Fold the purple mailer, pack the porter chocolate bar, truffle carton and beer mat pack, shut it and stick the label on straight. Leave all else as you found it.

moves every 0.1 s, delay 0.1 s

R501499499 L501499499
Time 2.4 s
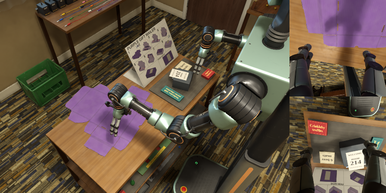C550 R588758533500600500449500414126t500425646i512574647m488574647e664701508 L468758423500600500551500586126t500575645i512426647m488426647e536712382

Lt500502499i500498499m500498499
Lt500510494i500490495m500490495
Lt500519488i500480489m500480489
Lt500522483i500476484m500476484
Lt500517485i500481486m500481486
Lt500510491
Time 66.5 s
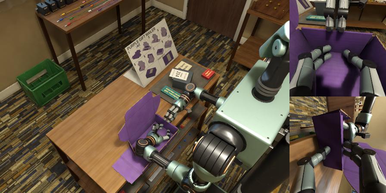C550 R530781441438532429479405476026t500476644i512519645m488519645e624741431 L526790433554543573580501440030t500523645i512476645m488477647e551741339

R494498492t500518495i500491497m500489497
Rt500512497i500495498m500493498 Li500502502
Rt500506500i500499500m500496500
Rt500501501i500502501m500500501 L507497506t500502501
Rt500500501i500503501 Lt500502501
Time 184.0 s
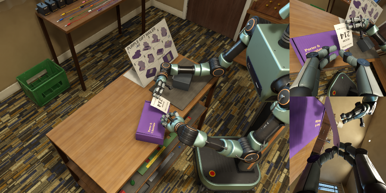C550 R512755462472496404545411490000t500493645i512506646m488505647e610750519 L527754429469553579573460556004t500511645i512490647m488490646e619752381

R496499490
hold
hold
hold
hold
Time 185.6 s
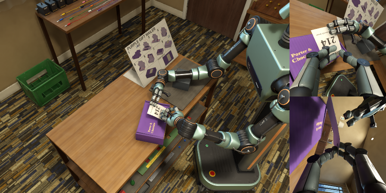C550 R509761455470496405538408492000t500493645i512507646m488505646e604747513 L527757441469553579573460555004t500511645i512490647m488490646e620754394

R499508501501501502500 L496518511
R500504501503502505500 L495521503
R501504501505502508500 L496522499
R502505501506503509500 L497521498
R502505502506504511500 L498519499500500500500
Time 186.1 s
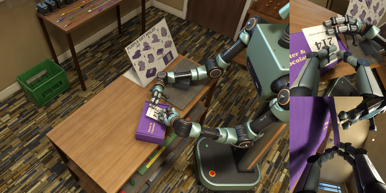C550 R508766455469498405543411487000t500493645i512507646m488505646e603746513 L525767446469553579573460555004t500511645i512490647m488490646e620754400

R502506502507504512500 L499517500
R501507502508504513500 L499515500
R501507502507504513500 L500513500
R501506502507504512500 L497511501
R501507502506503510500 L494509503m500495503
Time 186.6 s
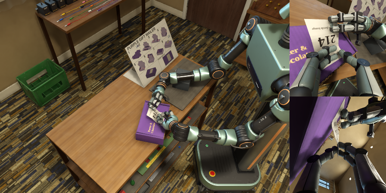C550 R508769456462502408559424474000t500493645i512507647m488505646e607749512 L523775446468552579574461555002t500511645i512490647m488494644e620754399

R501506502504502506500 L490508504m500491504
L489506505m500487506
R502503501 L492506504m500484506
Lm500481507
Lm500479507
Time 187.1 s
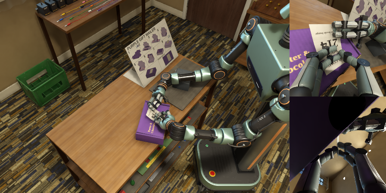C550 R507771457458504409566432467000t500492645i512506646m488505647e609749512 L519775447469553579573461556000t500511645i512490647m488500643e616753400

Lm500477507
L500505500m500476507
L501498499m500474507
L503491495m500473507
L504488484m500476506
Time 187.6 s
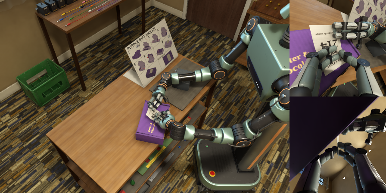C550 R508771457458504409566432467000t500492645i512506646m488505646e609750512 L519774447469553579573461556002t500511645i512490647m488494645e616753400

L505490474m500483504
L506497470m500493501
L505504473m500510498
L503511483m500516496
L502515493m500516496
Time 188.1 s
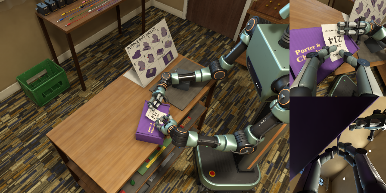C550 R508771457458505409566433466000t500493645i512507647m488505646e609750512 L521772436469553579573460555012t500511645i512490647m488475650e618753390

L502512500m500511497
Lm500505499
hold
Lm500498501
R502501499499499498500 Lm500496502
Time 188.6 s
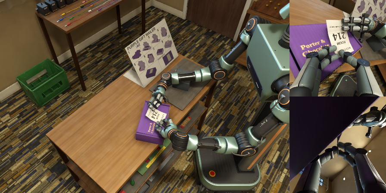C550 R508771457459504409566433467000t500493645i512507647m488505646e609750512 L521775434468553579574461556001t500511645i512490647m488495644e618753389

R502497498496498494500 Lm500495502
R503494497493497489500 Lm500494503
R503491497492496487500 Lm500493503
R503490497492496487500 Lm500492503
R502490497492496487500 Lm500491504
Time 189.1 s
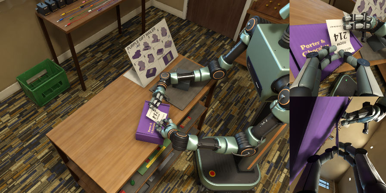C550 R509768455463502407557421476000t500493645i512506647m488505646e608749512 L521775434468553579574461555002t500511645i512490647m488495645e618753389

R502490497492496487500 Lm500490504
R503490497492496487500 Lm500489504
R503490497493496488500 Lm500489504
R503489497496497493500 Lm500488504
R504487498 Lm500487505
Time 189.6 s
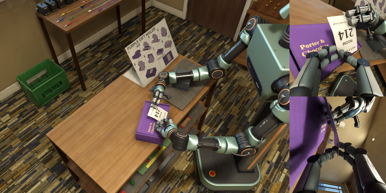C550 R510764454470497405538408491000t500493645i512506647m488505646e605748512 L521775434468553579574461555002t500511645i512490647m488494645e618753389

R505487499 Lm500486505
R504485500
R501481500 Lm500485505
R499477500499500500500 Lm500484505
R499483500
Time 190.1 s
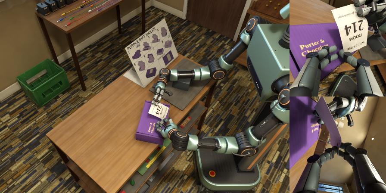C550 R511755453470497405538408491000t500493645i512507647m488505646e608749512 L521775434469552579574461555002t500511645i512490647m488493645e618753389

Lm500483505
hold
Lm500482505
Lm500482506
Lm500481506
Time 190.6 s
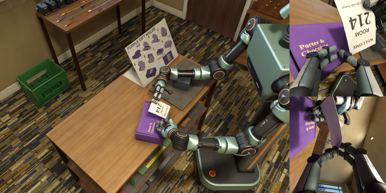C550 R511753453470496405538408492000t500493645i512507647m488505646e608749511 L521775434469552579573461555003t500511645i512490647m488493645e618753389

R499499500
Lm500480506
R499500500 Lm500480506
Lm500479506
hold
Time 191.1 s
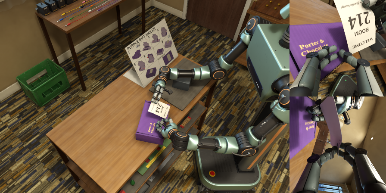C550 R511753453470496405538408492000t500493645i512507647m488505646e607749511 L521774434469552579573461555003t500511645i512490647m488492646e618753389

Lm500478506
L500501500
L500491498m500477506
L504480493
L514472487m500486502
L519463488m500508498
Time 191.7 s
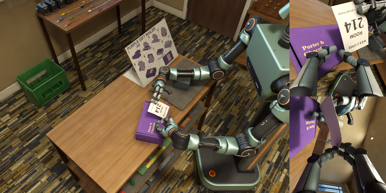C550 R510753453470496405538408492000t500493645i512507647m488505646e607749511 L522769432469553579573460556013t500511645i512490647m488472652e618753387

L515455497m500517496
L507460504m500517496
L502479505m500510497
L500494502
Lm500502499
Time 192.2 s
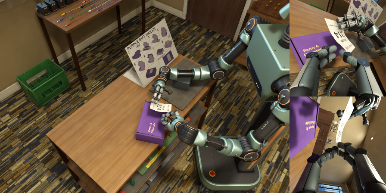C550 R510753453470496405538408492000t500493645i512507647m488505646e607749511 L527754431469553579573460556005t500511645i512490647m488489647e619752382

hold
L501504499
L500513496
L499518491
L498515484
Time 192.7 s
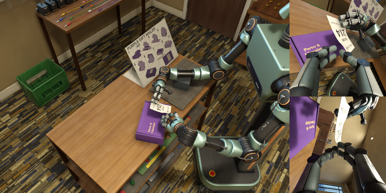C550 R511753453470496405538408492000t500493645i512507647m488505646e607749511 L527757429469553579573460555004t500511645i512490647m488490647e620752382

L497502483
L498485489
L499479496
L500486500
hold
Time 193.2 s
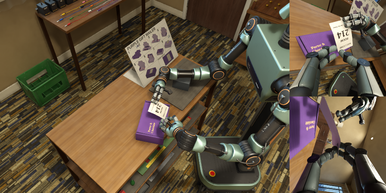C550 R510753453470496405538408492000t500493645i512507647m488505646e607749511 L525755424469553579573460555004t500511645i512490647m488490647e618751376

hold
hold
hold
hold
L501500502
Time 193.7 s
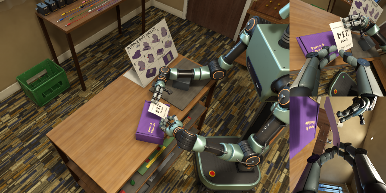C550 R510753453470496405538408492000t500493645i512507647m488505646e607749511 L525754424469553579573460555004t500511645i512490647m488490647e618750376

hold
L501499501
hold
hold
R499509502500496500500 L503500513
R497519504500492499500 L506501525
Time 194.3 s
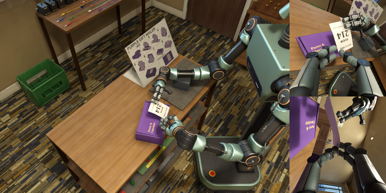C550 R510753453470496405538408492000t500493645i512507647m488505646e607749511 L525754424469553579573460555004t500511645i512490647m488490647e618750376

R495522505500493499500 L507501533
R495518504500496500500 L506502531
R497515502 L504505529
R498512501 L502508525
R500509500502501502500 L499512524
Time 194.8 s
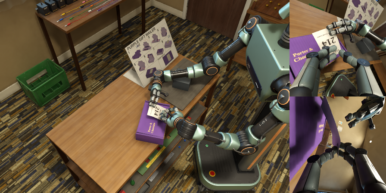C550 R508763455479496402538408496000t500493645i512507647m488505646e597742514 L527757439469553579573460555004t500511645i512490647m488490647e620754391

R500504501503502504500 L497514521
R501504501504503507500 L495518513
R501504502505503510500 L495522504
R502506501506503512500 L496523499
R502507502507504513500 L497521497
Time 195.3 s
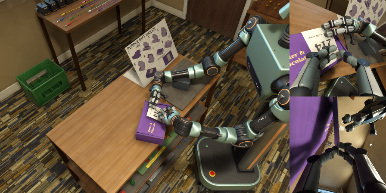C550 R508767455475500403548413488000t500493645i512507647m488505646e598743514 L525766447469553579573460555004t500511645i512490647m488490647e620754400

R502507502507504514500 L498519499
R501506502506504514500 L498517500
R501506502505504513500 L499515501
R501506502505504511500 L500513500
L498510501
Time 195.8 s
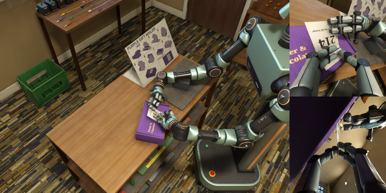C550 R508770456468504405566429475000t500493645i512507647m488505647e602746514 L523774446469552579573460555002t500511645i512490647m488493645e620754400

L494509502m500495502
L490508504m500492503
L489507505m500488505
L492506503m500484506
Lm500482507
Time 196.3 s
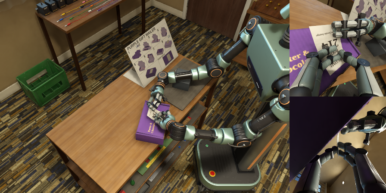C550 R508771457466504406568432473000t500493645i512506646m488505647e603746514 L519775447468553579573461556000t500511645i512490647m488501642e617753400

L499506501m500479507
Lm500477508
R502502500502498500500t500507497i500496498m500494497 Lm500476508
R504501498508492504500t500502499i500498499m500498499 Lm500474508
R506501497514486506500t500499500i500501500m500501500 Lm500473507
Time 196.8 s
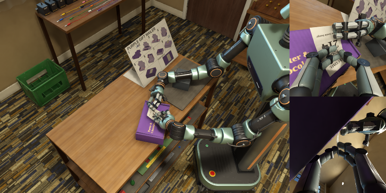C550 R508771457468506406569433472000t500492645i512506646m488505647e603746514 L519775447468553579573461556000t500511645i512490647m488499644e616753401

R503502497514488504500t500499500i500503501m500501500 Lm500471507
R498503498511494500500t500498499i500505500m500502499 Lm500470507
R495504498508498499500t500497499i500506500m500503499 Lm500469508
R494504499507500499500t500490500i500510500m500511499 Lm500468508
Rt500488500m500510500 Lm500467507
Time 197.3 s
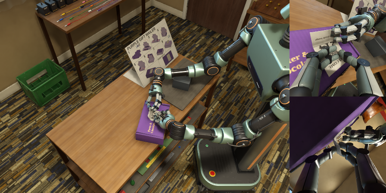C550 R508772456480524405576442470004t500489644i512511646m488510646e597742514 L519775448469553579573461555001t500511645i512490647m488496644e616753401

R499503499502500499500t500488501m500507500 Lm500466507
Rt500492500 Lm500465507
Rt500493501 Lm500464507
R498502501t500495501 Lm500464507
R495502501 Lm500463507
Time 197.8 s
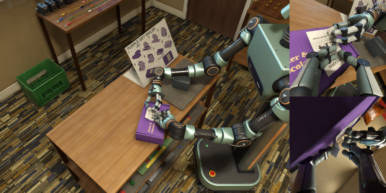C550 R508773456480527406576443468023t500478645i512518646m488518646e597742513 L519774448469552579573460555002t500511645i512490647m488494645e616753401

R493502502t500497501 Lm500463507
R492502502t500498501 Lm500464507
R491502502t500498501
R490502503
R490502503t500497501 Lm500470505
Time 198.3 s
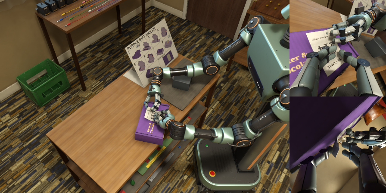C550 R506773456480528406575443467021t500480645i512518646m488518646e595741513 L519773448468552579574461555006t500511645i512490647m488486648e616752401

R490502503
R489502504 Lm500473504
R488501504 Lm500474504
R490502503t500495501 Lm500476504
R493502502 Lm500477504
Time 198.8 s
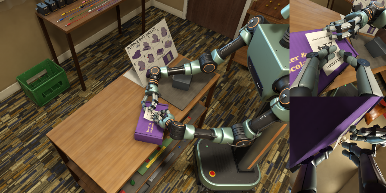C550 R502773457480527406575443467023t500478646i512518646m488518646e591737514 L518773448468551579574462555006t500511645i512490647m488486648e615752401

R494502502 Lm500477504
R495501502t500498500 Lm500477504
R497501502t500499500 Lm500478504
Lm500479505
Rt500500501 Lm500479505
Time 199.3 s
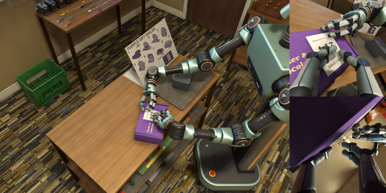C550 R500774458480527406575443468023t500478646i512518646m488518646e587733514 L518774447468552579574462555006t500511645i512490647m488487647e615752401

Rt500498500i500502500m500502500 Lm500480505
R499495504496500500500t500495499i500505500m500505500
R498486510491500501500i500505500 Lm500481505
R502483516t500497499 Lm500481505
R511488520500499499500t500501500 Lm500481505
R519494522507498497500t500503500 Lm500481505
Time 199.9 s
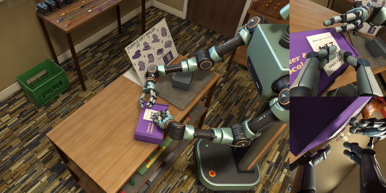C550 R500769461480519404576441472032t500473645i512522646m488523646e587734517 L518774447467552579574462555005t500511645i512490647m488488647e616753401

R523494515514498496500 L501513501m500482505
R524495503521497494500 L498513501
R523496497525497493500 L495512502m500482505
R516504498520498495500 L491512504
R509514499513498496500 L488510506
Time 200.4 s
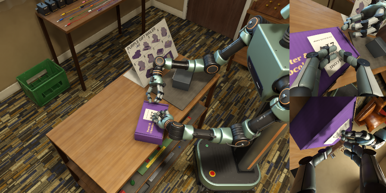C550 R512767467486547413572445459030t500476645i512523647m488523646e599743517 L517774447468552579574461555003t500511645i512490647m488492646e614752400

R503522500 L487510506
R501523500 L488509505m500477506
R501517500 L487509504m500475506
Rt500497501 L487508504m500474507
R501507500501500499500t500495502 L485508504m500472507
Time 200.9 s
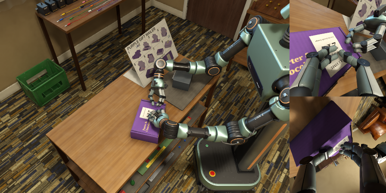C550 R514774467489557418572448454026t500480644i512523647m488523646e600744515 L511775449469553579573461555001t500511645i512490647m488495645e608749402

Rt500493503 L485508505m500471507
Rt500492503 L485509505m500470507
Rt500491503 L486509505m500469507
Rt500489503 L487509504m500470506
Rt500488503 L488509503
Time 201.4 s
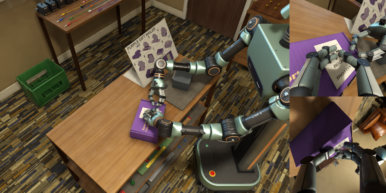C550 R514775467488557419572449453024t500482644i512523647m488523646e600744515 L504774451469552579573461555003t500511645i512490647m488491646e601745402

Rt500487504 L491510503
Rt500487504 L493509502m500470507
hold
Rt500487503
Rt500486503
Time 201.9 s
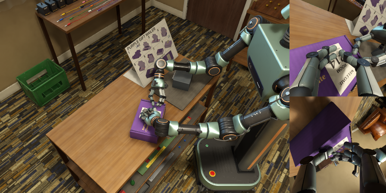C550 R514774467488557419572449453027t500479645i512523647m488523646e600744515 L500774452468552579573461555004t500511645i512490647m488490646e597742403

Rt500486503
Rt500485503
L494511504500501499500
Rt500484503 L489511506500502499500
Rt500484503 L486511508500503498500m500473506
Rt500483503 L486512506500503498500
L488512497m500474506
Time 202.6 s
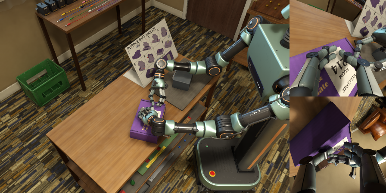C550 R515774467488557419572449453028t500478645i512523647m488523646e600744515 L496773454471552580575461553005t500511645i512490647m488489647e593738403

Rt500482503 L491511486499501499500m500474506
R497500500 L493511484
R494491499 L497511489m500471506
R486490494500501499500t500483503
R479495488500502499500t500491502
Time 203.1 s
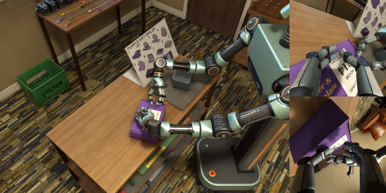C550 R513772467489558419571448453040t500466647i512523647m488523646e599744515 L493773451472552581576461551003t500511645i512490647m488492647e588734401

R476498484500503500500t500498501 Lm500470505
R476499483500503500500t500502500 Lm500469505
R483504488t500505499
R491509493t500506499 Lm500468506
R496513497500501500500t500508499
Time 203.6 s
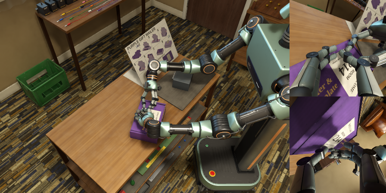C550 R503772460486557419570448451038t500468647i512523647m488523646e590736511 L493773451472552581576461552004t500511645i512490647m488491647e588734401

R499515497t500505499 Lm500470505
R509513494t500503500
R520510492
R527508491t500495502
R529507492t500493502
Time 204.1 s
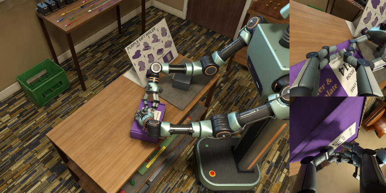C550 R506774458484557419570448450024t500482644i512523647m488523646e593738510 L493773451472552581576461552004t500511645i512490647m488490646e588734401

R529506492t500492502
R529506492t500491502
R529507492t500491502
R528507493t500491502 L503512495
R520507495t500491503 L511512493
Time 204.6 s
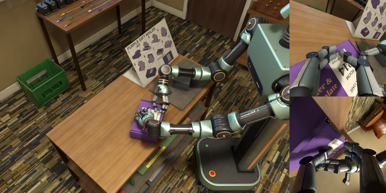C550 R519774454484557419570449450027t500479644i512523647m488523646e606747506 L493773451472552581576461552004t500511645i512490647m488490646e588734401

Rt500490503 L521512490m500471506
L529513487
L532514488m500479504
L533515489m500483503
Rt500490502 L533516490m500487502
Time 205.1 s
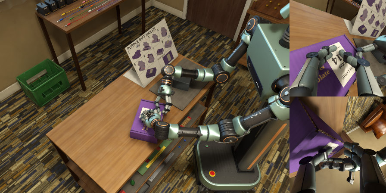C550 R522774454484557419570449450029t500477645i512523647m488523646e610749504 L502772448470551581577463552010t500511645i512490647m488478650e598743400

L533515490m500490502
Rt500490503 L532515491m500493502
L523514493m500495501
L513513496m500496501
Lm500497501
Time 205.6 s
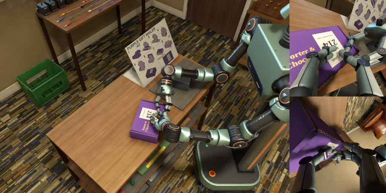C550 R522774454484557419570449450030t500476645i512523647m488523646e610749504 L514773444470551580577463552008t500511645i512490647m488482649e610750397

Lm500498501
R503506498t500486502i500503500m500503500 L505510499t500504500i500496500m500495501
R504495498t500483502i500505500m500505500 L505498499t500512500i500488500m500485500
R504481500t500483502 L504484498t500517500i500483500m500477499
R502469509t500485501 L503470490m500476498
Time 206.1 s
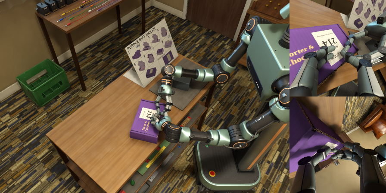C550 R523772454485557419569448450040t500469646i512526647m488526646e610749504 L515772444472553580576461552021t500518646i512483647m488478648e610750397

R503463518t500500499 L503462482m500494498
R505462529t500508499 L506461472t500503500m500505499
R506462536t500510499 L506461465m500509500
R506462540 L506462461
R505464537 L505465463
